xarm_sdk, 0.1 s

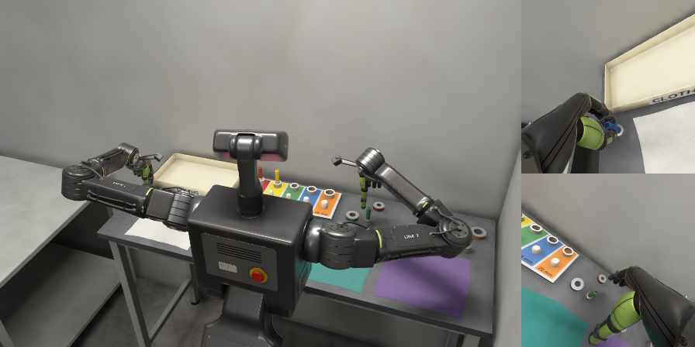R 438 -221 166, 0 0 -100, 100 0 0, 96, tips 15 -12 123, 21 106 124, 4 106 125, -13 107 122, -28 104 102. L 398 592 62, -1 -1 -100, -94 -34 1, 7, tips 16 -35 125, 24 -58 125, 7 -56 126, -10 -40 61, -21 -39 55. Base. Camera -885 -416 1172, 76 32 -57, 36 -93 -5
right.set_servo_cartesian([438.2, -220.7, 166.1, -179.9, 0.0, 90.0])
right.set_gripper_position(850)
right.move_thumb(14.9, -12.0, 123.1)
right.move_index(21.1, 105.6, 124.2)
right.move_middle(3.9, 106.3, 125.3)
right.move_ring(-12.6, 106.7, 121.6)
right.move_little(-28.2, 104.3, 102.2)
left.set_servo_cartesian([397.6, 592.4, 62.0, 179.6, -0.4, -70.4])
left.set_gripper_position(62)
left.move_thumb(15.7, -35.1, 124.5)
left.move_index(23.7, -58.0, 125.2)
left.move_middle(6.8, -56.3, 125.8)
left.move_ring(-9.6, -40.2, 60.9)
left.move_little(-21.1, -39.5, 55.3)
base.move(0.0, 0.0, 0.0)

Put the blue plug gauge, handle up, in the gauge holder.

right.set_servo_cartesian([438.1, -220.7, 166.2, -179.9, -0.1, 90.0])
left.set_servo_cartesian([397.4, 592.9, 64.5, 179.5, -0.4, -70.4])
left.set_gripper_position(0)
left.move_thumb(16.4, -46.7, 121.1)
left.move_index(22.6, -53.2, 123.1)
left.move_middle(6.3, -49.3, 122.7)
left.move_ring(-9.6, -40.2, 57.9)
left.move_little(-21.1, -40.5, 53.3)
base.move(-0.1, -0.1, 0.0)
